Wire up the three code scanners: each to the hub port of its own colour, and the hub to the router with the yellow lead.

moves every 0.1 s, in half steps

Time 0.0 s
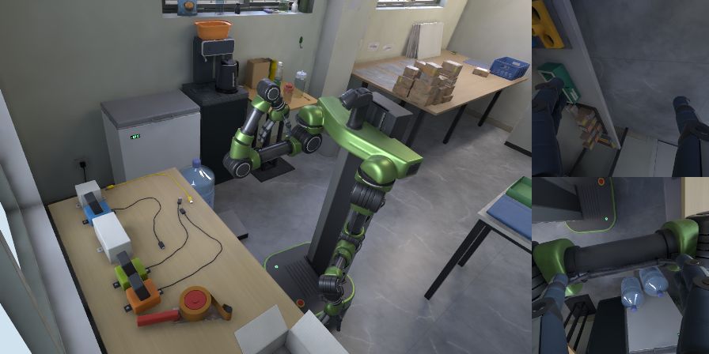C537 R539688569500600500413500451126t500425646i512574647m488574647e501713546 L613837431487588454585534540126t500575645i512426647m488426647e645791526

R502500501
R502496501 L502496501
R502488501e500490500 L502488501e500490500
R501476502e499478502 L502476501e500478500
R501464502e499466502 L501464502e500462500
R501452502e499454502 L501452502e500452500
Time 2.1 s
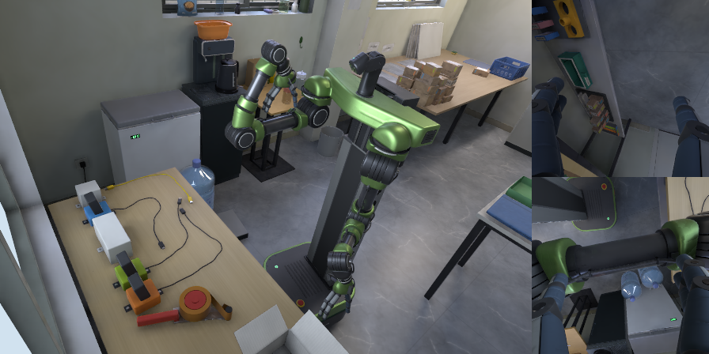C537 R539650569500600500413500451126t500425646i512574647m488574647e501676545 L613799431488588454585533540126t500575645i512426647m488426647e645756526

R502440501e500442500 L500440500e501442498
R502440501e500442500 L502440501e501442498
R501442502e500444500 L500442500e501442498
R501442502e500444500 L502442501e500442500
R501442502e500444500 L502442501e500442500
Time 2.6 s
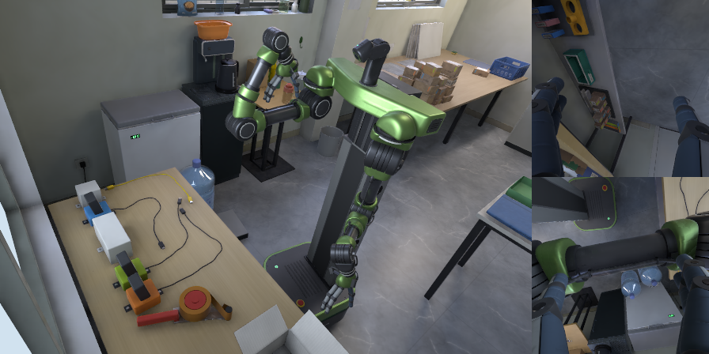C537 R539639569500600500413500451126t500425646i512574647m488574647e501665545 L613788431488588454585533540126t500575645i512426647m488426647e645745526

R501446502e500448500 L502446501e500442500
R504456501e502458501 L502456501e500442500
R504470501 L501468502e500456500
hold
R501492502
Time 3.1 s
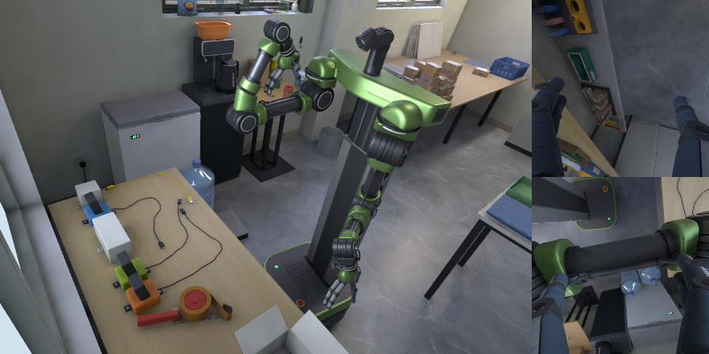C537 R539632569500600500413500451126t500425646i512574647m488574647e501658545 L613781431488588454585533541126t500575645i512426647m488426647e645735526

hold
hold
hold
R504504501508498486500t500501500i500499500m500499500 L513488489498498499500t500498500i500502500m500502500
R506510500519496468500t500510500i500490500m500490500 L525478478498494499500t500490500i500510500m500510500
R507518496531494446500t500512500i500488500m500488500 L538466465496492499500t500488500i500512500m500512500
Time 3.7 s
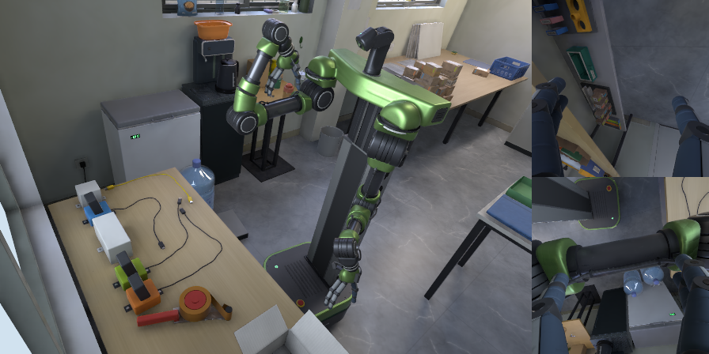C537 R539632569505600503413506451126t500428646i512571647m488571647e501660546 L615780430488588453585533541125t500572646i512430647m488430647e645735526

R506520493541494430500t500511499i500489499m500489499 L547460457496488499500t500489500i500511500m500511500
R505522491549492416500t500510499i500490499m500490499 L557450449497488497500t500489500i500511500m500511500
R503520490554492405500t500511500i500489500m500489500 L567442443495488497500t500489500i500511500m500511500
R498516485558492398500t500512500i500488500m500488500 L577434438495490495500t500489500i500511500m500511500
R493514481558494391500t500512500i500488500m500488500 L584426433493490494500t500489500i500511500m500511500
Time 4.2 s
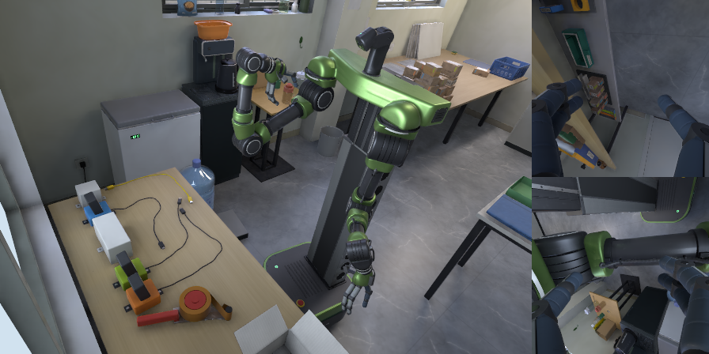C537 R541636568554577534435564458089t500446646i512552647m488552647e510689549 L625771421493587450582533546089t500554646i512448647m488448647e638737521

R484510475559498389500t500512500i500488500m500488500 L588420433493494494500t500489500i500511500m500511500
R477510469557502387500t500512500i500488500m500488500 L591416431493498494500t500489500i500511500m500511500
R467510462557506387500t500512500i500488500m500488500 L589410431494504492500t500489500i500511500m500511500
R459512458555510386500t500512500i500488500m500488500 L583406429494510492500t500489500i500512500m500512500
R449516451555516388500t500512500i500488500m500488500 L575404427494516490500t500488500i500512500m500512500
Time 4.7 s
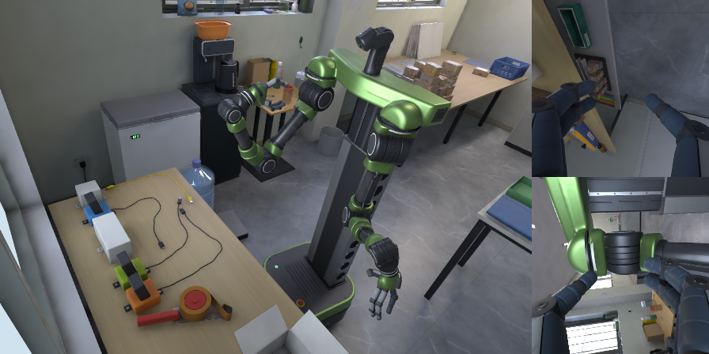C537 R537636562586505551499600493053t500464646i512535647m488535647e531719563 L642755407496585447583532545056t500537646i512464647m488464647e632739506

R442520445555522388500i500492500m500492500 L566400424493524488500t500488500i500512500m500512500
R435524439554530390500t500508498i500494499m500494499 L554398423493532486500t500495499i500504499m500504499
R431528434555536395500t500503500i500497500m500497500 L540394422494540482500t500486496i500511497m500511497
R426532428558542400500t500506499i500495499m500495499 L521394423497548481500t500497499i500502499m500502499
R421536423560548406500t500516495i500487497m500487497 L502394422497554479500t500489497i500509498m500509498
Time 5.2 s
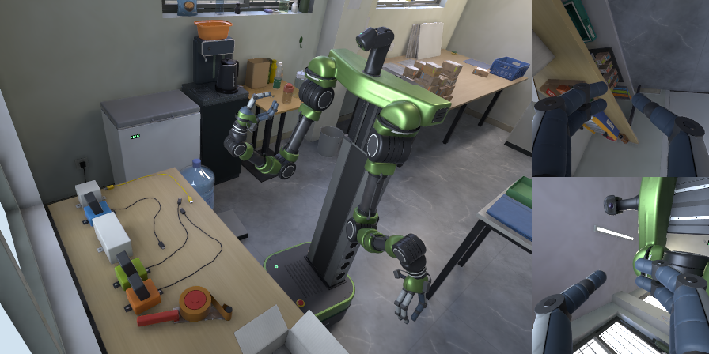C537 R525638549569432523566573519033t500475645i512525646m488525646e557736582 L652736392492584446594525525027t500521644i512477645m488477645e634738485

R419540416564554414500t500502500i500498500m500498500 L481398424498558477500t500503502i500500502m500500502
R418542412569558421500t500508498i500493499m500493499 L463402428496562476500t500496500i500502500m500502500
R421546409574560431500t500492503i500505502m500505502 L445406436497566474500t500505502i500497501m500497501
R424550405578560440500 L431412442497566474500
R435552410578554455500 L424424453498562475500i500498501m500498501
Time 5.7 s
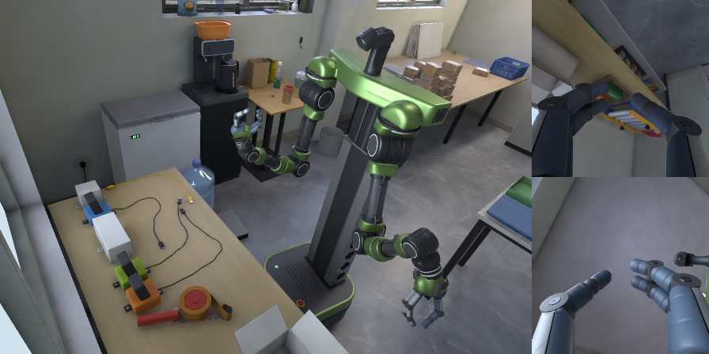C537 R508646530524409466597523509025t500479645i512521646m488521646e575739595 L645718378484585450598510485028t500522645i512478646m488478646e634733466

R446550415575546466500 L423436463498556477500
R454548424571540475500 L424446474499552479500
R463548430565534482500 L429456481499546481500
R471548436559526487500 L431464488498542483500
R479548440558520491500 L434470493498538485500
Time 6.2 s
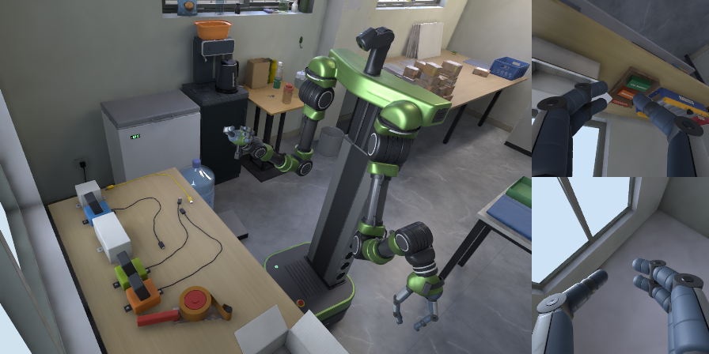C537 R498656514495433426599506488030t500476645i512523647m488523647e578739597 L631708372481588456588496453030t500524645i512477647m488477647e629728457

R485556434564518492500 L426470497498540485500
R486574422580518494500 L408468502499548481500
R489596408594516498500 L389470512499556479500
R497614402605512501500 L376476523500560475500
R509626403611504505500 L371484534500562475500
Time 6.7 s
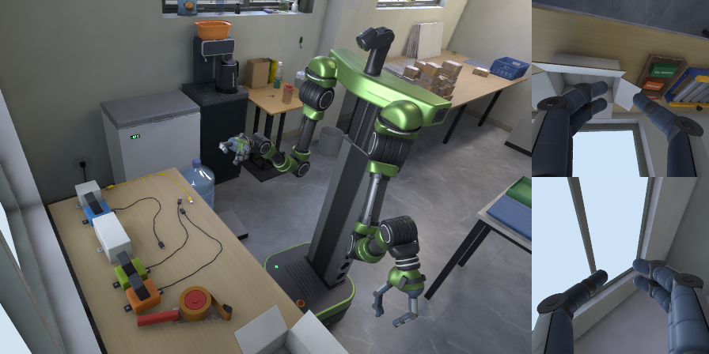C537 R496672497484478404597512481030t500476645i512523647m488523647e573739593 L613703372479590463568486428030t500524645i512477647m488477647e622726453

R522632409614496508500 L373496549502560476500
R535634416615488510500 L377506565502560476500
R549634424615480512500 L386518579504556476500
R561630434614472514500 L399528591506554477500
R575622443614464514500 L413538601508548479500
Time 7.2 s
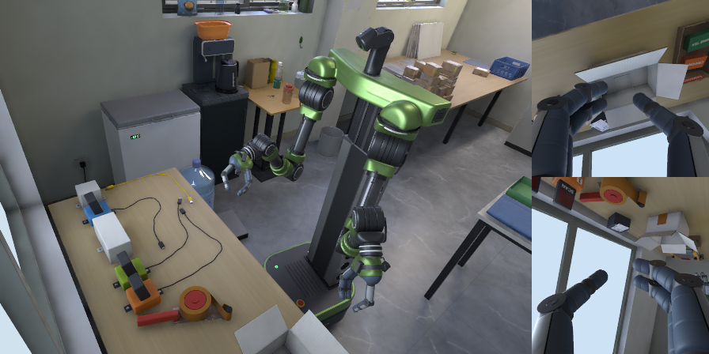C537 R502699480489548413596527503030t500476645i512523647m488523647e564736579 L589704383482594472533479408030t500524645i512477647m488477647e613727459

R587612453614458516500 L432544606510542480500
R597600462612452515500 L450548609511536482500
R603584472606448514500 L468548603512530485500
R602566482596448511500 L483544595512524487500
R596548490585452508500 L494540583511518489500
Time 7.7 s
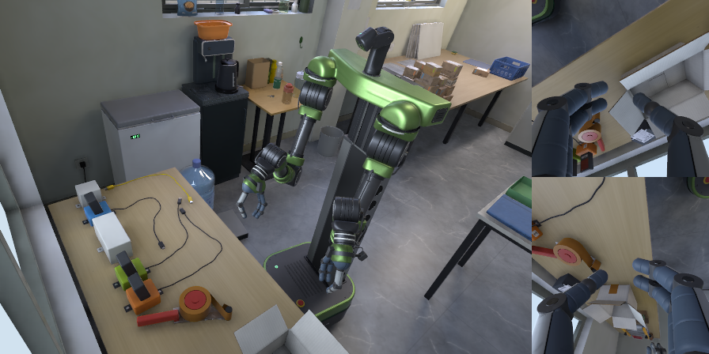C537 R520720474500594465585518549030t500476645i512523647m488523647e561730560 L579713403488598483507483402030t500524645i512477647m488477647e612732471

R586534496571458506500 L501534573509514490500
R566520499555466504500 L505526559508510492500
R541510501534478503500 L504516538
L503506521503504497500
R508500502
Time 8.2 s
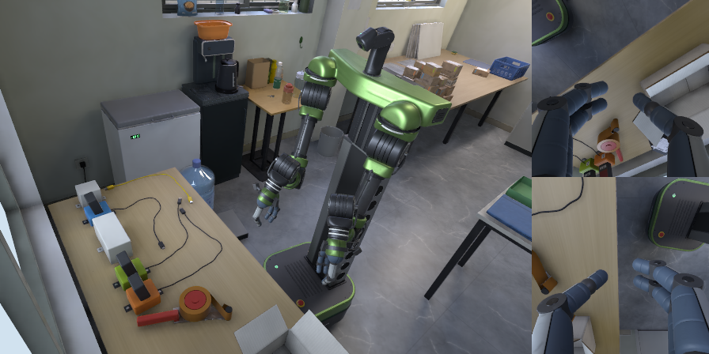C537 R532725474500600499572501569030t500476645i512523647m488523647e564725550 L579719413492599488500488401030t500524645i512477647m488477647e615735478

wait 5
R501498504 L501496504
hold
hold
R501498504
hold
hold
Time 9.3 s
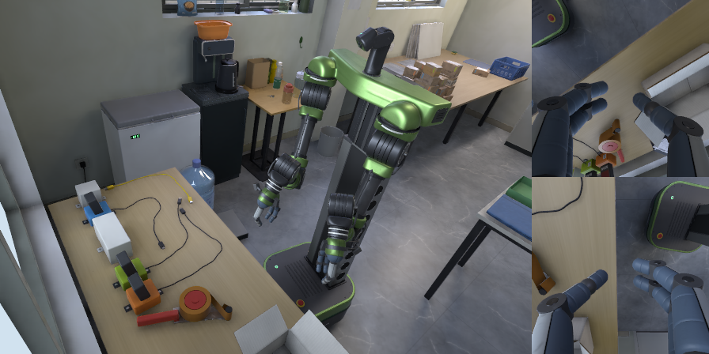C537 R532725474500600500572500570030t500476645i512523647m488523647e564725549 L579718413493599488499488401030t500524645i512477647m488477647e615735478

B501499500
B506495499
B514489498
B524482496
B532476495
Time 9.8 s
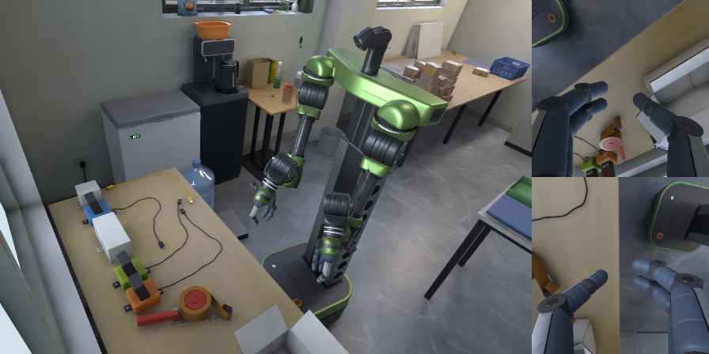C537 R526724476499600500572500569030t500476645i512523647m488523647e558725551 L573718415492599488499488401030t500524645i512477647m488477647e608735479

B538471494
B544467493
B549463492
B553459491
B556457491
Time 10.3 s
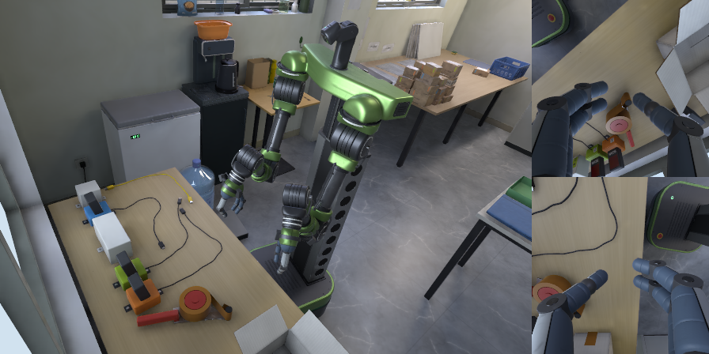C537 R495725482500600500574500567030t500476645i512523647m488523647e529725557 L540718420492599489496488401030t500524645i512477647m488477647e577735483

L501498504 B558456491
B558456491
B557456491
B555457491
B552460492
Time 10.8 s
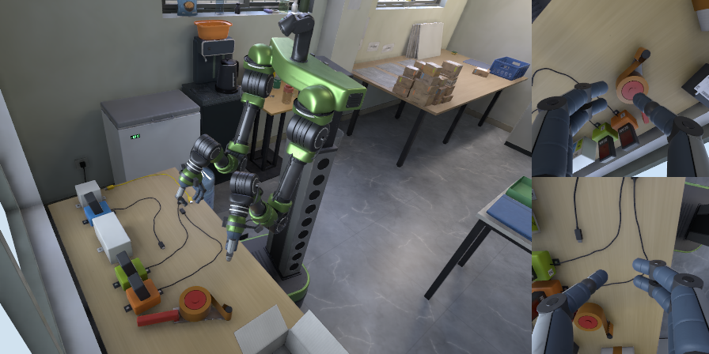C537 R456725492500600500576500565030t500476645i512523647m488523647e493725565 L499719429492599489493488401030t500524645i512477647m488477647e539735491

B547464492
B542469493
B535473494
B528479496
B520484497
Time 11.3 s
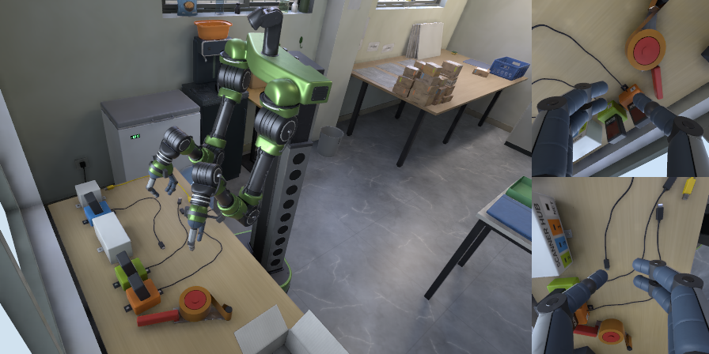C537 R429725500500600500578500563030t500476645i512523647m488523647e468725572 L471719435492599489491488401030t500524645i512477647m488477647e512735497

B512491498
hold
hold
hold
hold
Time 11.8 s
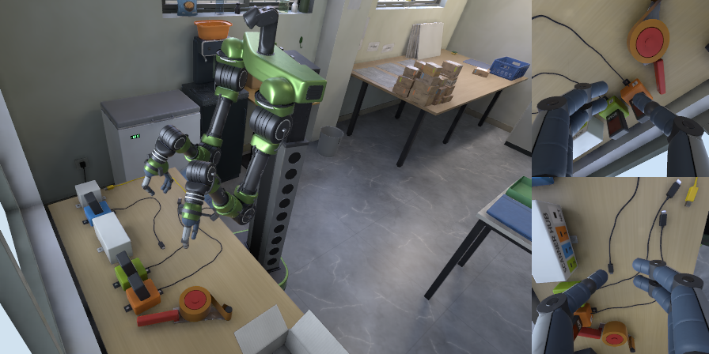C537 R426724501500600500578500563030t500476645i512523647m488523647e464725573 L468718436491599489490488401030t500524645i512477647m488477647e508735497

hold
hold
hold
hold
hold
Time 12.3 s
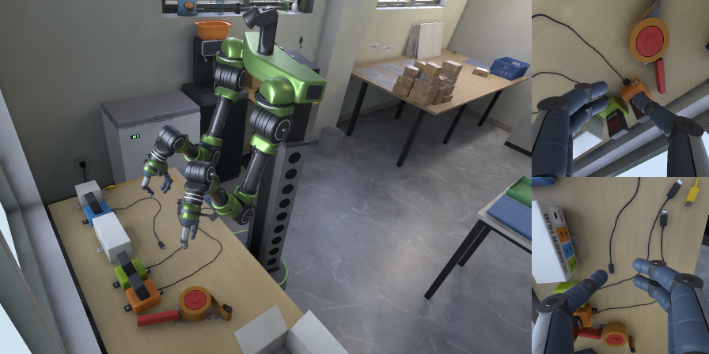C537 R425725501500600500578500563030t500476645i512523647m488523647e464725573 L467718436492599489490488401030t500524645i512477647m488477647e508735497

R504512493500498500500 L501498502
R505528483500496500500
R506550470500494500500
R509564459500492500500
R513580450500492500500
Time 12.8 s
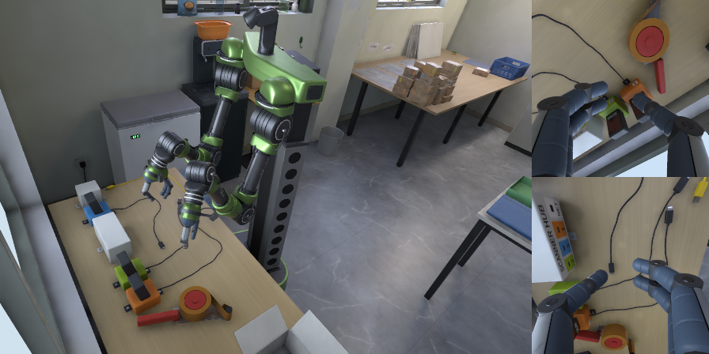C537 R426731497500600500576500565030t500476645i512523647m488523647e465725574 L467718436492599489490488401030t500524645i512477647m488477647e508735497

R515590442498490499500
R517598438498490499500
R515600436498488501500
R516594440498488501500
R514584448498490501500
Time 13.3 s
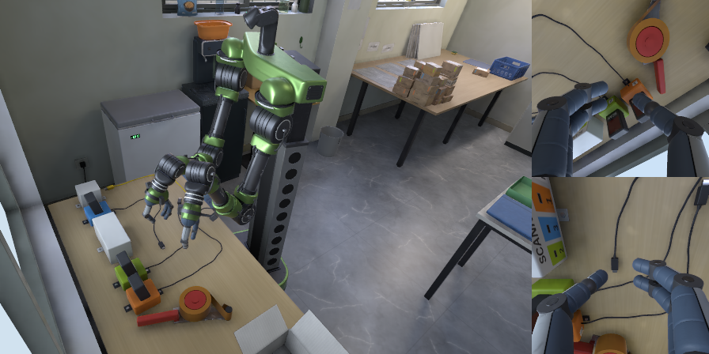C537 R429749485500600501572500570030t500476645i512523647m488523647e467726573 L467718436492599489490488401030t500524645i512477647m488477647e508735497

R511568457498492499500
R509554467498494499500
R506534479
hold
hold
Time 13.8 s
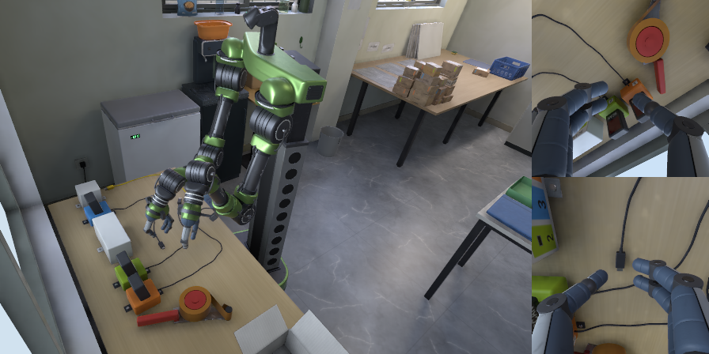C537 R431759479500600500569500573030t500476645i512523647m488523647e468725571 L467718436492599489490488401030t500524645i512477647m488477647e508735497

hold
hold
R501500502 L501500502
R501508502e499508498 L501508502e500510500
R501526502e499526498 L501526502e500526500
R501544502e499542498 L501542502e500544500
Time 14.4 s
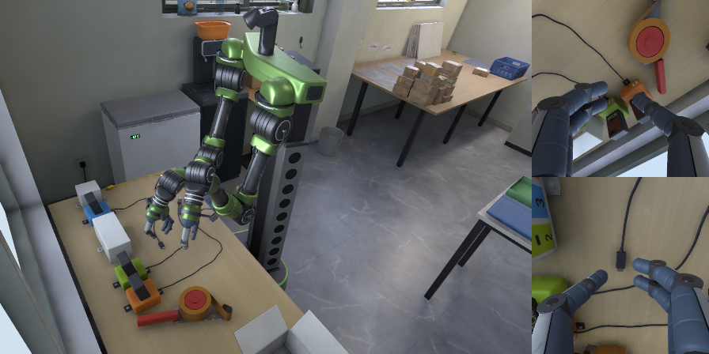C537 R431760478500600500569500573030t500476645i512523647m488523647e468726571 L467720436492599489490488401030t500524645i512477647m488477647e508736498

R501554502e499554498 L501554502e500554500
R499554502e499556498 L501552502e497556497
R499540502e499544498 L501540502e497546497
hold
hold
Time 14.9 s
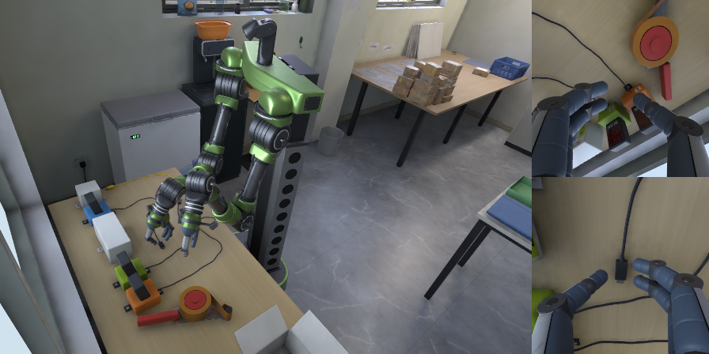C537 R431770478500600500569500573030t500476645i512523647m488523647e468735571 L467729436492599489490488401030t500524645i512477647m488477647e508745497

hold
hold
hold
R501504502
R501508502
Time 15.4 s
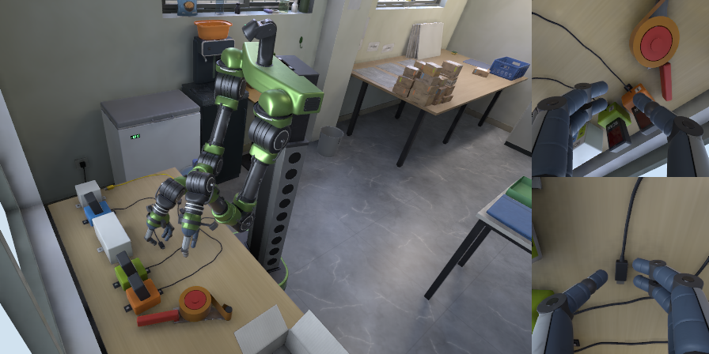C537 R431770478500600500569500573030t500476645i512523647m488523647e468735571 L467729436492599489490488401030t500524645i512477647m488477647e508745497

R501512504
R501514504
R501514504
R501514504
R501514502502500501500
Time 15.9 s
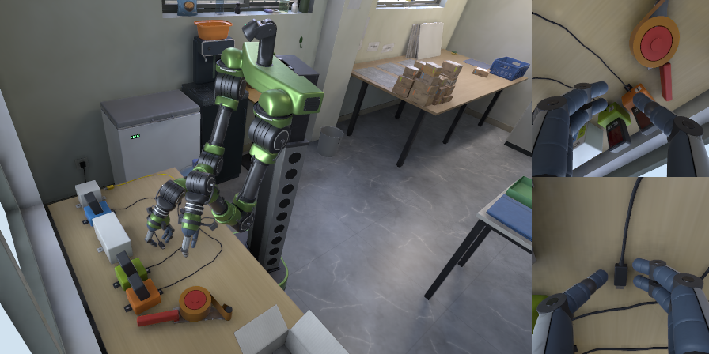C537 R431773479500600500569500573030t500476645i512523647m488523647e468736572 L467729436492599489490488401030t500524645i512477647m488477647e508745497

R501514502
R501514502
R501514502
R501514502
R501514502
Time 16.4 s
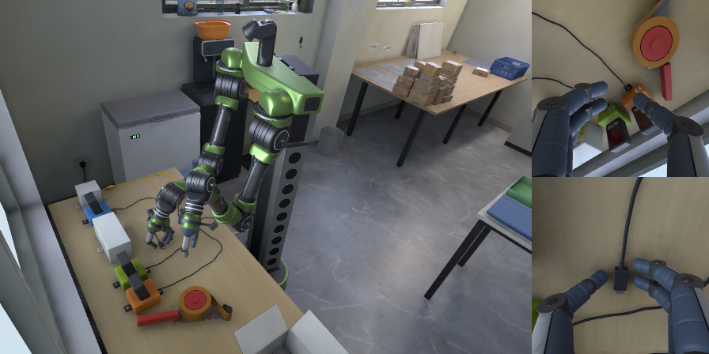C537 R431775479500600500569500573030t500476645i512523647m488523647e468736572 L467729436492599489490488401030t500524645i512477647m488477647e508745497

R501498502
hold
hold
hold
hold
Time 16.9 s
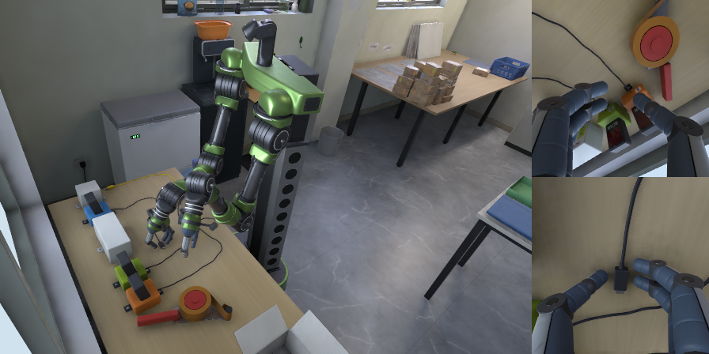C537 R431775479500600501569500573030t500476645i512523647m488523647e468736572 L467729436492599489490488401030t500524645i512477647m488477647e508745497

hold
R501498502498500499500t500504500i500495500m500495500
hold
Rt500505500i500495500m500495500
Rt500505500i500495500m500495500
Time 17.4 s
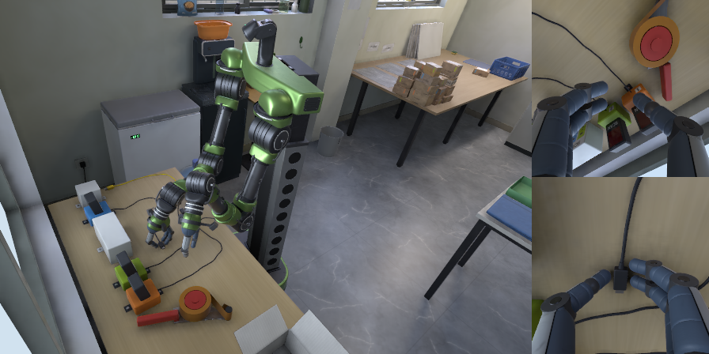C537 R431775479500600500569500573021t500480645i512519647m488519647e468736572 L467729436492599489490488401030t500524645i512477647m488477647e508745497

Rt500505500i500495500m500495500
R499500502t500505500i500495500m500495500
Rt500505500i500495500m500495500
Rt500499500i500497500m500495500
Rt500510496i500492497m500492497
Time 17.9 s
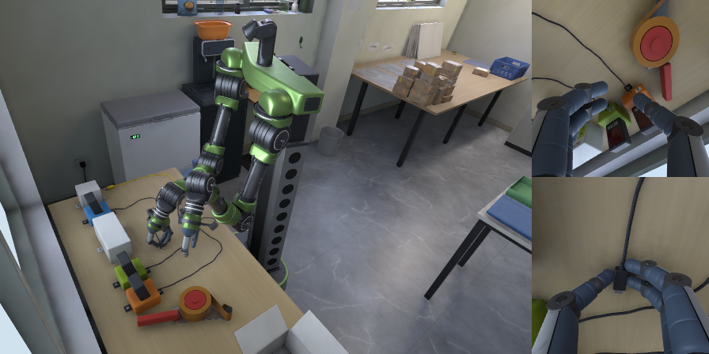C537 R431775479500600500569500573013t500484646i512514647m488514647e468736572 L467729436492599489490488401030t500524645i512477647m488477647e508745497

Rt500521489i500484492m500484492
Rt500530483i500477488m500476488
hold
Rt500527485
hold
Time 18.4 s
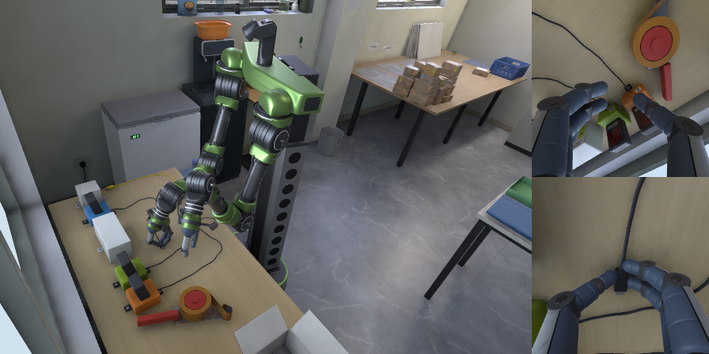C537 R431775479500600500569500573008t500488643i512512646m488514647e468736572 L467729436492599489490488401030t500524645i512477647m488477647e508745497

hold
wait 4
R501480504
R501460504
R496436507498512499500
R489426510498528499500
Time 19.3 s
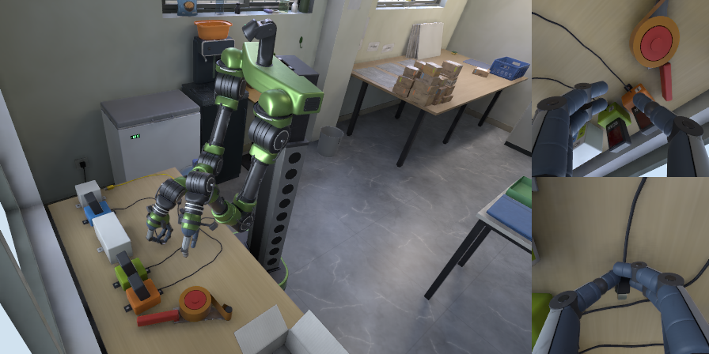C537 R430769479500600500570500571000t500492642i512500641m488516648e468736572 L467729436492599489490488401030t500524645i512477647m488477647e508745497

R479438515497550497500t500522488i500491496
R471456517497570495500
R465478522498584493500
R461488523498592493500
R460494525500594494500
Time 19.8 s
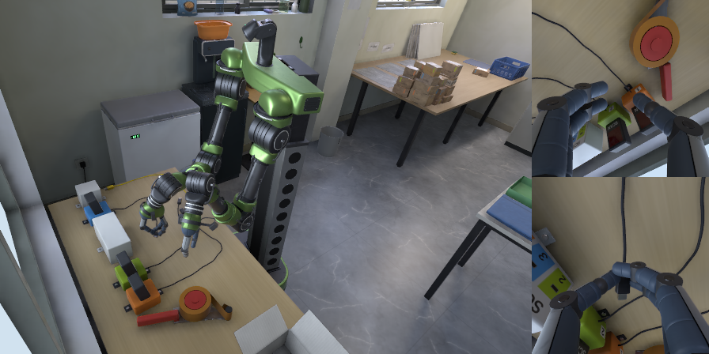C537 R424763482504600497595497531000t500492642i512500641m488517648e466733568 L467729436492599489490488401030t500524645i512477647m488477647e508745497

R458496524500594494500
R458496524500594492500
R460498525502594492500
R460498525503594490500
R459500522503592490500
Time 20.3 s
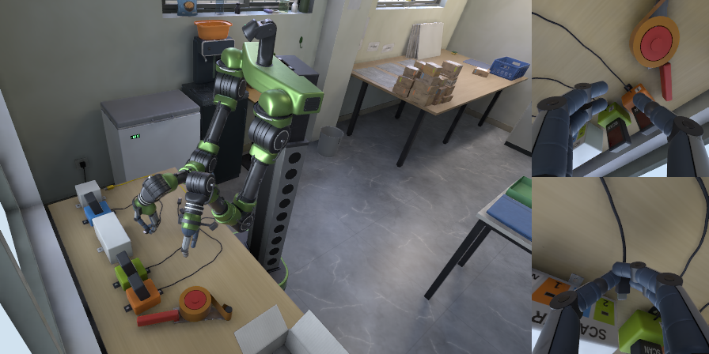C537 R417763486507600495595492470000t500492642i512500641m488517648e461728563 L467729436492599489490488401030t500524645i512477647m488477647e508745497

R455504515502584492500
R451508506502572492500
R452516495503550495500
R456520486
R471516486501512498500
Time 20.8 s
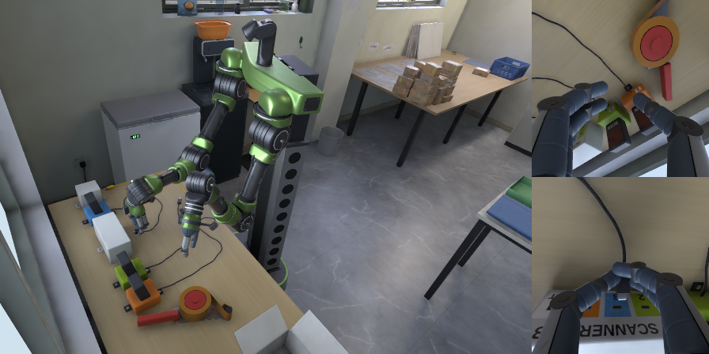C537 R408765486509599494576489436000t500492642i512500641m488517648e453719556 L467729436492599489490488401030t500524645i512477647m488477647e508745497

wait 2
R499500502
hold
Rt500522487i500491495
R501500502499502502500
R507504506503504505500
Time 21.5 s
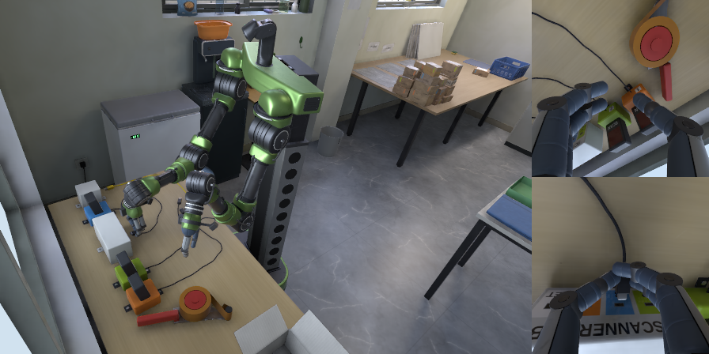C537 R406766485509599493575489435000t500492642i512500641m488516648e452717555 L467729436492599489490488401030t500524645i512477647m488477647e508745497

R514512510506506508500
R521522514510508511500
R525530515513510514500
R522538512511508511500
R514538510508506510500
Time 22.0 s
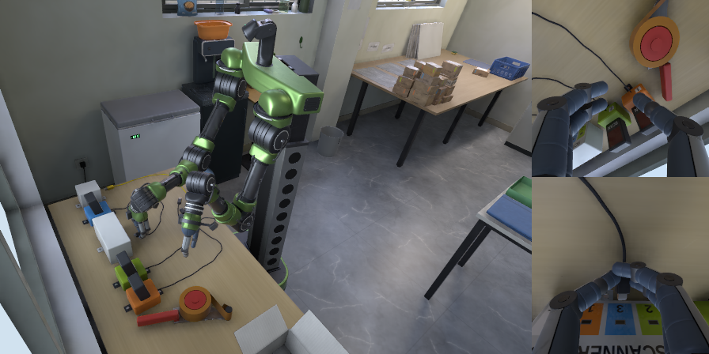C537 R410771487501600499572498431000t500492642i512500641m488516648e455719555 L467729436492599489490488401030t500524645i512477647m488477647e508745497

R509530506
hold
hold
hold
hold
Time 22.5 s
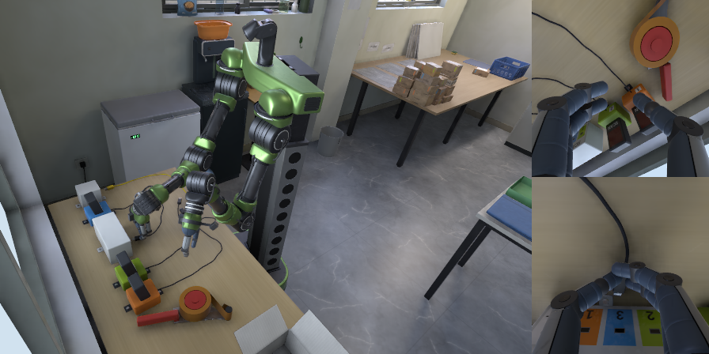C537 R410773487499600499571500430000t500494642i512499640m488513646e456719555 L467729436492599489490488401030t500524645i512477647m488477647e508745497

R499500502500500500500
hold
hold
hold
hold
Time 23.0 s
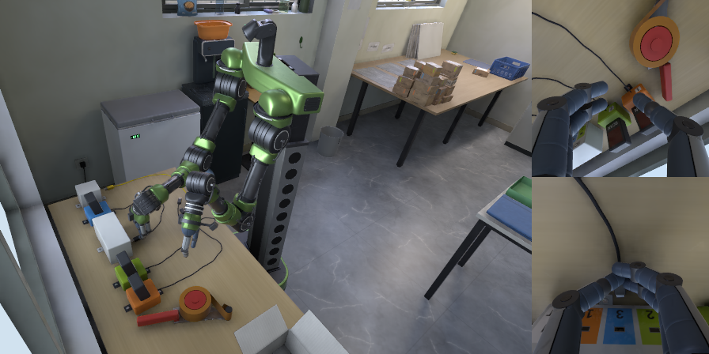C537 R410773487499600499571500430000t500498639i512500641m488503643e456719555 L467729436492599489490488401030t500524645i512477647m488477647e508745497

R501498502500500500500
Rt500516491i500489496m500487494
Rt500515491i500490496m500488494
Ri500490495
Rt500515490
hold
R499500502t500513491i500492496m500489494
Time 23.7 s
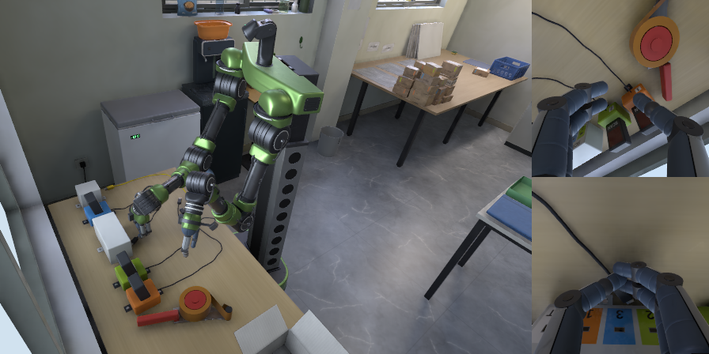C537 R410773487499600499571500430000t500499640i512500641m488502643e456719555 L467729436492599489490488401030t500524645i512477647m488477647e508745497

R501504504501500498500t500502497i500502500m500499498
R502508507t500484504i500517505m500515503
R502508507t500475505i500525506m500523504
Rt500477505
Ri500513502
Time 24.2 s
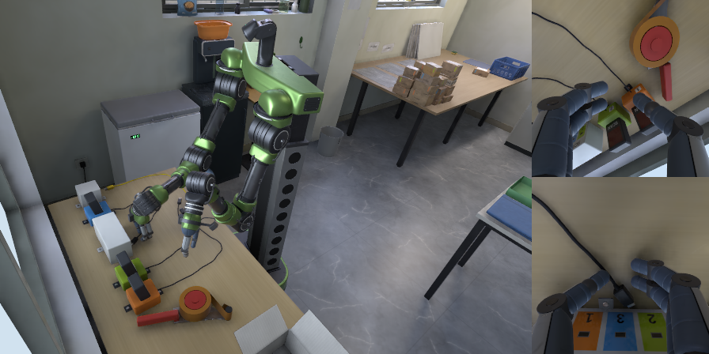C537 R410774487500600500571500430030t500476644i512523647m488522647e456719555 L467729436492599489490488401030t500524645i512477647m488477647e508745497

Rt500496501i500504500
Rm500501500
Ri500499500
R501496502t500501500
Ri500499500m500499500
R501494502
R501492502
R501490502t500501501i500499500m500499500
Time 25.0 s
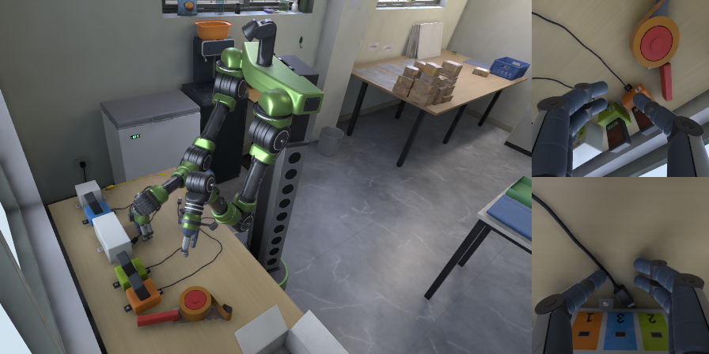C537 R410774487500600500571500430033t500474645i512524647m488524647e456719555 L467729436492599489490488401030t500524645i512477647m488477647e508745497

R501488502
R501486502
R499484502t500501500
R499482502
R499484502
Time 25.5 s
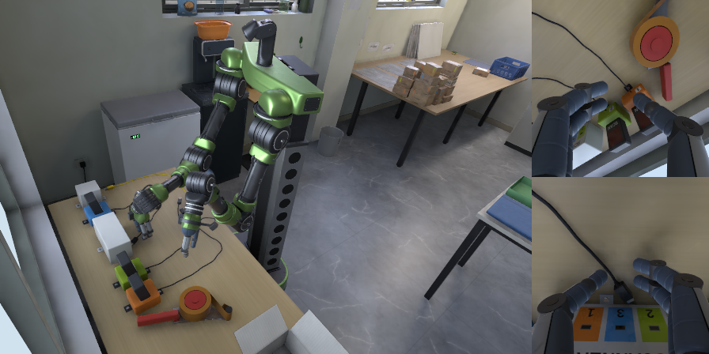C537 R410772487500600500571500430031t500476646i512523647m488523647e456719555 L467729436492599489490488401030t500524645i512477647m488477647e508745497

R501488502
hold
hold
hold
R497498497500494500500t500502500i500498500m500498500
